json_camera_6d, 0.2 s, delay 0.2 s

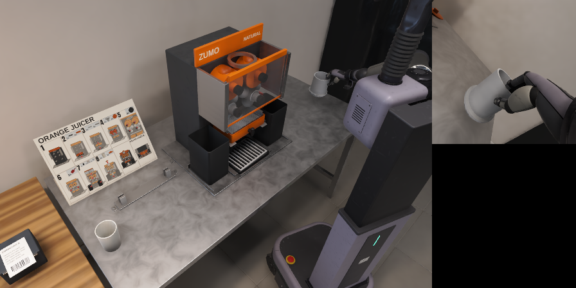R 604 -331 1705, -30 43 85, -59 -78 19, 0, tips 13 32 104, 18 44 105, 3 45 105, -11 54 102. Base. Camera 1775, 0 -74 -68
{"arm": {"position": [0.604, -0.331, 1.705], "rotation": [-0.747, 0.447, -0.493, -0.592, -0.784, 0.185], "gripper": 0.000, "thumb": [0.013, 0.032, 0.104], "index": [0.018, 0.044, 0.105], "middle": [0.003, 0.045, 0.105], "ring": [-0.011, 0.054, 0.102]}, "base": [0.000, 0.000, 0.000]}

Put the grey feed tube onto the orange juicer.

{"arm": {"position": [0.540, -0.368, 1.633], "rotation": [-0.724, 0.427, -0.541, -0.603, -0.773, 0.196], "gripper": 0.001, "thumb": [0.013, 0.047, 0.098], "index": [0.017, 0.037, 0.102], "middle": [0.004, 0.041, 0.103], "ring": [-0.011, 0.054, 0.102]}, "base": [0.000, 0.000, 0.000]}
